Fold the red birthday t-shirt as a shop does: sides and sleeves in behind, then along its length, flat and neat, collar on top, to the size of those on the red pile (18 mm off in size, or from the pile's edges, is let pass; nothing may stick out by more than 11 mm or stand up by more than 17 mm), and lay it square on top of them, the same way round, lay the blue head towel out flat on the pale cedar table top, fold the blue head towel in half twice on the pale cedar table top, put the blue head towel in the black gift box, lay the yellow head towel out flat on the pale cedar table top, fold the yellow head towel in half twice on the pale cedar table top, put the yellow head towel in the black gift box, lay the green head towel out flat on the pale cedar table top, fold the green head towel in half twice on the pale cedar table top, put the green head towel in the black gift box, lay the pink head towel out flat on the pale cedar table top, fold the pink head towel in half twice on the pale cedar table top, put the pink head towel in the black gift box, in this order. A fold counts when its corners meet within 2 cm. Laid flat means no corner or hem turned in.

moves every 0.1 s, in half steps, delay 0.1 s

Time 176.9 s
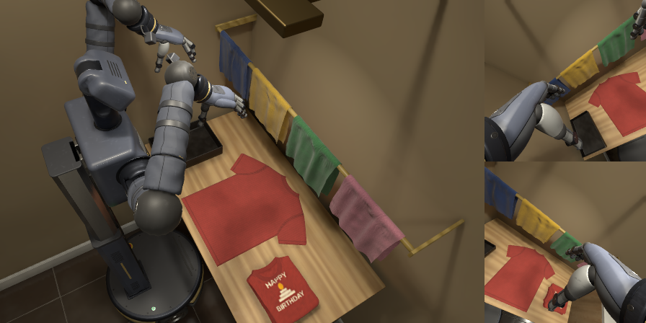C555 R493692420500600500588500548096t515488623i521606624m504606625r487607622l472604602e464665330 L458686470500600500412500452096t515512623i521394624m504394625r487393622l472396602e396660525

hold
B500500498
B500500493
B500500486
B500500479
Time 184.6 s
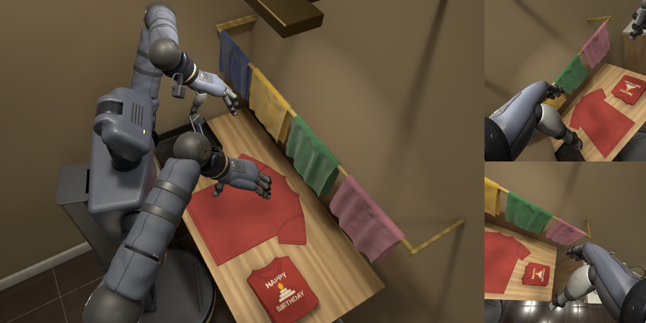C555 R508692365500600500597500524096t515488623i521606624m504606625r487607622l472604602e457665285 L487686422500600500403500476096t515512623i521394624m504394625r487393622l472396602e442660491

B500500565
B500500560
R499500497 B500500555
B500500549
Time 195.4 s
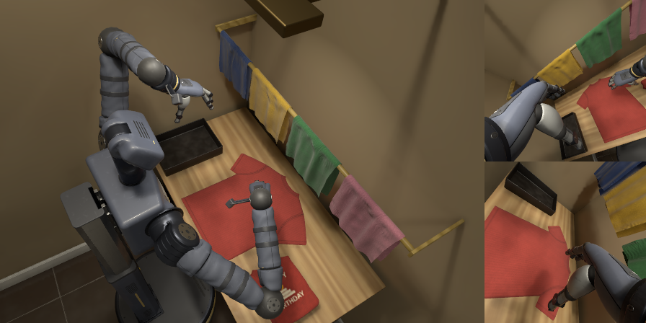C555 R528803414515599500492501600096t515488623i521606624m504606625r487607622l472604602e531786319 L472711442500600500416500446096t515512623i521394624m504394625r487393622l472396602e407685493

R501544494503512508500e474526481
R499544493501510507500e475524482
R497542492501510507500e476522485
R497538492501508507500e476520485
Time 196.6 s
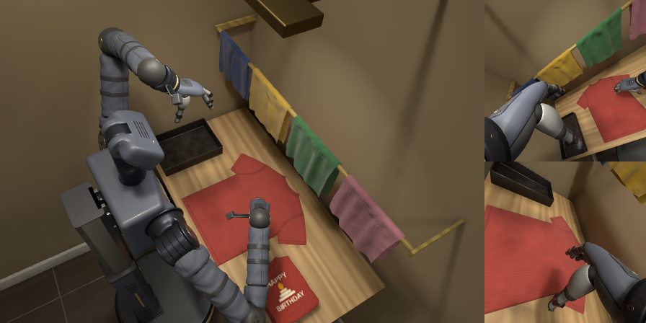C555 R526825409502600500509499600096t515488623i521606624m504606625r487607622l472604602e518798309 L472711442500600500416500446096t515512623i521394624m504394625r487393622l472396602e407685493

R497512496499504502500
R499508497
R499506497
hold
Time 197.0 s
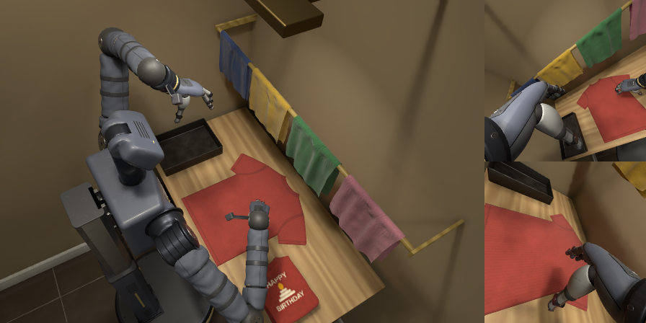C555 R525827409500600500512500599096t515488623i521606624m504606625r487607622l472604602e516799308 L472711442500600500416500446096t515512623i521394624m504394625r487393622l472396602e407685493

hold
hold
hold
L500504496496502500500
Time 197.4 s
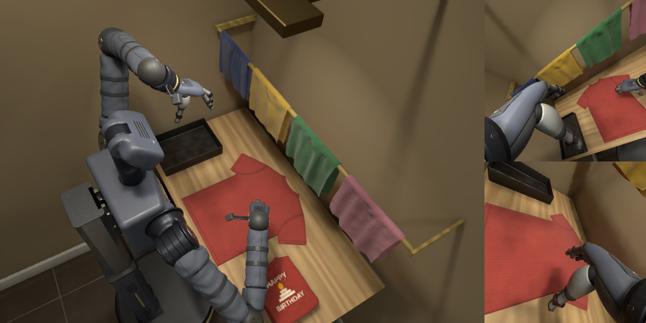C555 R525827408500600500512500599096t515488623i521606624m504606625r487607622l472604602e516799308 L472711442500600500416500446096t515512623i521394624m504394625r487393622l472396602e407685493

L501510487488504501500
L502516477480504504500
L503522466470506508500
L501524454460508510500e514516522
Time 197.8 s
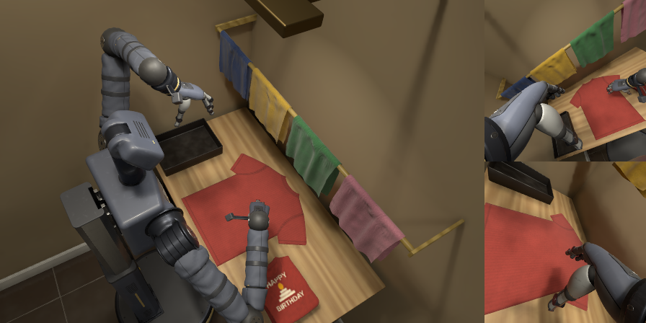C555 R525827408501600500512500599096t515488623i521606624m504606625r487607622l472604602e516799308 L472713438498599489415493448096t515512623i521394624m504394625r487393622l472396602e408686494

L498524444452510513500e514522526
L491518434442508515500
L485510427433504520500
L483496424425502524500
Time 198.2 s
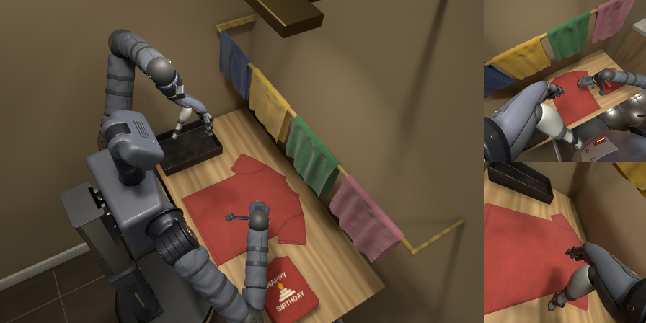C555 R525827408500600500512500599096t515488623i521606624m504606625r487607622l472604602e516799308 L471717424487588454414467461096t515512623i521394624m504394625r487393622l472396602e412691500

L478480424417498532500e522546539
L477458430411494540500e519550540
L481436442406490546500e520556542
L492418461401486556500e519564544
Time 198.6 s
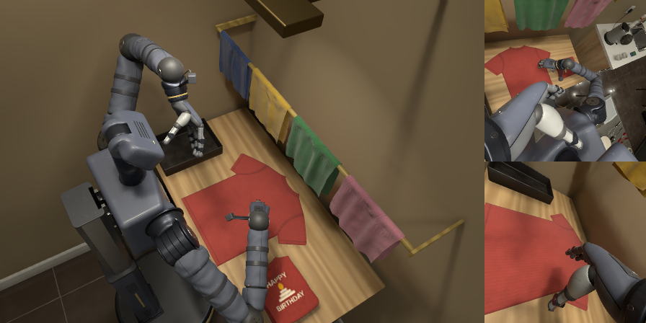C555 R525827408501600500512500599096t515488623i521606624m504606625r487607622l472604602e516799308 L466707405472530409431428497096t515512623i521394624m504394625r487393622l472396602e418703510

L507406485401482566500
L525400514399478574500
L547402542400476581500
L569416570401476589500
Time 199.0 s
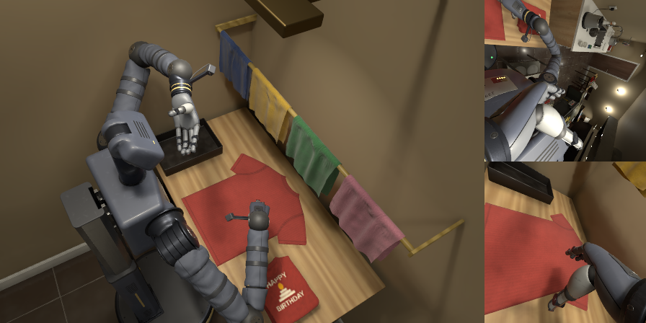C555 R525827408500600500512500599096t515488623i521606624m504606625r487607622l472604602e516799308 L470686405488459409465417542096t515512623i521394624m504394625r487393622l472396602e420714516

L587442593403476594500
L602476612407476600500
L611514622411478602500
L610554624414480603500
